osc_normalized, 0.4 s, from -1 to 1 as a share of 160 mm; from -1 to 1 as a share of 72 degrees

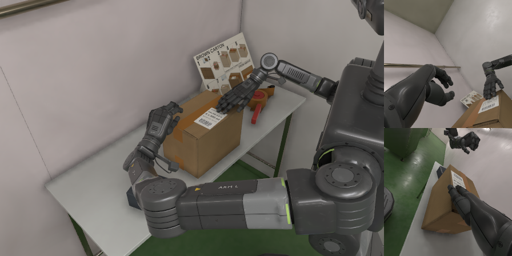R 387 -353 935, 8 12 -99, 51 85 14, 35, tips 56 104 74, 27 148 91, 5 160 93, -18 149 92, -40 123 85. L 512 -59 1078, 3 -95 -30, 1 30 -95, 13, tips 15 -33 124, 24 -60 125, 7 -61 125, -10 -40 66, -22 -39 59. Base. Camera 79 648 1705, 36 -68 -64, -89 -46 -2

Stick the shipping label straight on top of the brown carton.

[-0.012, -0.055, 0.296, 0.010, -0.005, -0.022, 0.45, 0.000, 0.000, 0.000, 0.002, -0.011, 0.019, -0.004, -0.026, 0.030, 0.002, -0.009, 0.001, 0.000, 0.000, 0.000, 0.002, -0.011, -0.002, 0.000, 0.000, 0.000, 0.73, 0.000, 0.000, 0.000, 0.000, 0.000, 0.000, 0.000, 0.000, 0.000, 0.000, 0.000, 0.000, 0.000, 0.000, 0.000, 0.000, 0.000, 0.000]
